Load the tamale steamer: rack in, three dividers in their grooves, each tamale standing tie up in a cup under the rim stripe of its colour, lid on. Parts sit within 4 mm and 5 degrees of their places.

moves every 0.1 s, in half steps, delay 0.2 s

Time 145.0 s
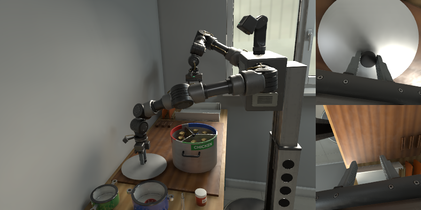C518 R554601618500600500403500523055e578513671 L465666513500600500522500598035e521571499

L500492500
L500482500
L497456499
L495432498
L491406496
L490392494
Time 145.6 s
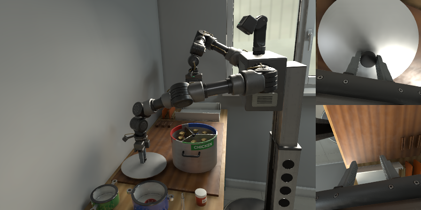C518 R554601618501600500403500523055e579513671 L464660513500600500522500598035e520565496

L490386494
L495388496
L507388496
L522394499
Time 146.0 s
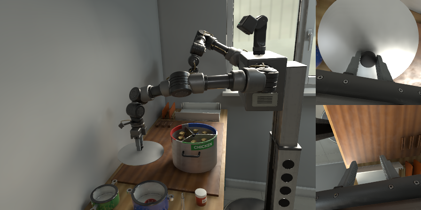C518 R554601618500600500403500523055e579513671 L462641512500600500522500598035e520554495

L547408501
L570424506e525422422
L590450509e530430419
L604474513e530448423
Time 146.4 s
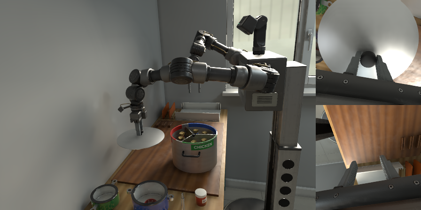C518 R554601618501600500403500523055e578513671 L468617512500600500522500598035e524534483

L614494514e527470430
L615502516e521486440
L615508516e517496449
L612510515e512500461
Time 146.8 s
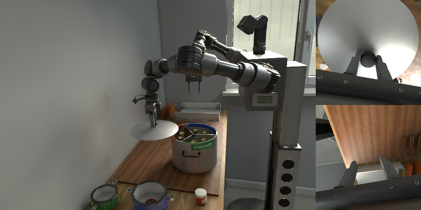C518 R554601618500600500403500523055e578513671 L487612514499600500522500598035e529526471

L604512513e509502474
L592512512e505502484
L565510509e502504492
L540508505e500504496
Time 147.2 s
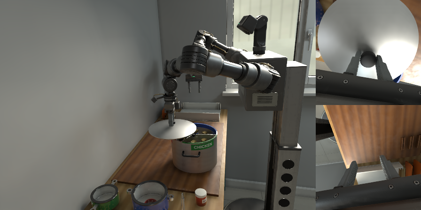C518 R554601618500600500403500523055e578513671 L512614517499600500522500598035e532526462

L518506504e499502498
L505502502
hold
hold
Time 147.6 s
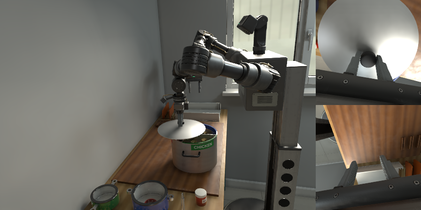C518 R554601618500600500403500523055e578512671 L520616518500600500522500598035e532526461

L510498501
L523500503
L539502503
L551504505
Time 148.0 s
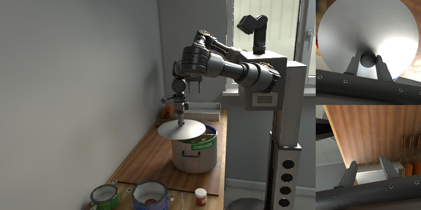C518 R554601618500600500403500523055e578513671 L521616518500600500522500598035e532526461

L559504506
L556508505
L539512503
L521516504
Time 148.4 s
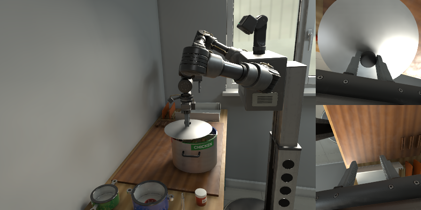C518 R554601618500600500403500523055e578513671 L530617519500600500522500598035e532526462

L508518502
L503520501
L502514499
L502508499
